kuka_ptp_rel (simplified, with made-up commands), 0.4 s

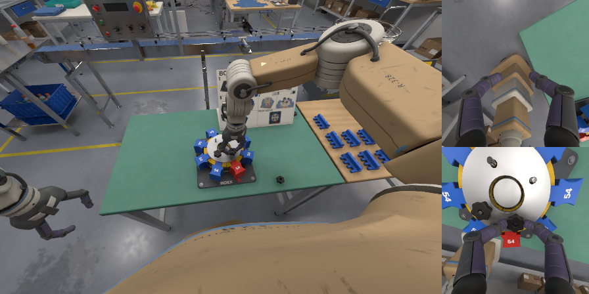R joints 95 17 -111 92 -70 4 -113, 396 -167 117, 0 0 -100, 14 -99 0, 24, tips 0 -21 145, 0 20 146. L joints 108 58 -117 130 -75 -1 -55, 289 347 153, 0 0 -100, 83 -56 0, 47, tips 0 32 146, 0 -32 146. Torso joints 580. Base. Head -17 54. Camera 87 -20 619, 55 -17 -81, -30 -95 0

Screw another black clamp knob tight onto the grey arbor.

R: PTP_REL {A1 -0.08, A2 0.35, A3 0.15, A4 0.11, A5 -0.06, A6 0.00, A7 46.63}
R: GRIP(9.9)
L: PTP_REL {A1 0.06, A2 -0.04, A3 0.04, A4 0.07, A5 -0.05, A6 0.06, A7 0.12}
L: GRIP(47.5)
